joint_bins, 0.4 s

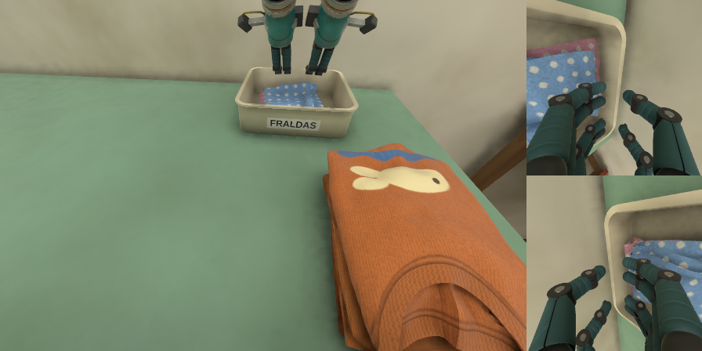R joints 87 23 -81 48 -122 46 57, 737 -53 105, 66 8 -75, -75 2 -66, 23, tips 0 -21 146, 12 19 146, -12 20 146. L joints 89 19 -83 44 -121 46 59, 735 24 105, 66 -8 -75, 75 3 66, 23, tips 0 21 145, 12 -19 147, -12 -20 146. Torso joints 484. Base. Head 7 46. Camera 188 10 242, 69 8 -72, 12 -99 0

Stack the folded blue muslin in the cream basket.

134 134 133 136 144 145 119 48 128 128 128 128 128 128 128 128 128 134 137 134 139 143 145 119 47 128 128 128 128 128 128 128 128 128 128 128 128 128 128 128
